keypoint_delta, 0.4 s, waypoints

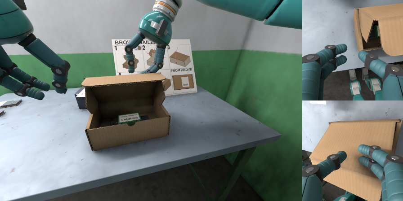R -36 82 341, -44 89 -12, 86 46 23, 20, tips 0 -19 146, 12 18 146, -12 18 147. L -192 81 207, 2 92 40, 100 -5 7, 19, tips 0 19 145, 12 -18 147, -12 -18 147. Base. Camera 267, 0 47 88, 100 0 0

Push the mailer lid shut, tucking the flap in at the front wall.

R500501500496498499504502501t500500500i500500500m500501500 L564470506528493502521506493t500500500i500500500m500500500
